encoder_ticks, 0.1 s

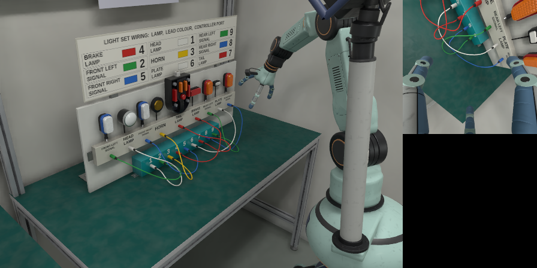R joints 36 12 102 28 37 11, 477 -275 269, 45 -7 -89, 38 -89 26, 142, tips 0 -82 147, 71 41 147, -71 41 147. Torso joints 254. Base. Camera -205 989 774, 54 -71 -44, -79 -62 2
2452,2179,3212,2363,2472,2169,142,0,-82,147,71,41,147,-71,41,147,254,0,0,2048

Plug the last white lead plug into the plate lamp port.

done
